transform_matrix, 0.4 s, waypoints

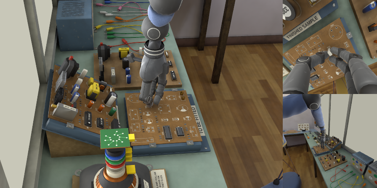R 716 53 831, 0 0 -100, -31 -95 0, 0, tips 0 -13 176, 15 12 178, -15 8 177. Base. Camera 623 946 1591, 11 -76 -64, -99 -16 3
matrix: 0.950 -0.312 -0.003 0.716 -0.312 -0.950 0.001 0.053 -0.004 0.000 -1.000 0.831; gripper: 0.000; thumb: 0.000 -0.013 0.176; index: 0.015 0.012 0.178; middle: -0.015 0.008 0.177
base: 0.000 0.000 0.000

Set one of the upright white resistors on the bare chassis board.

matrix: 0.950 -0.312 -0.003 0.716 -0.312 -0.950 0.002 0.053 -0.004 -0.001 -1.000 0.830; gripper: 0.006; thumb: 0.000 -0.017 0.177; index: 0.015 0.015 0.179; middle: -0.015 0.011 0.177
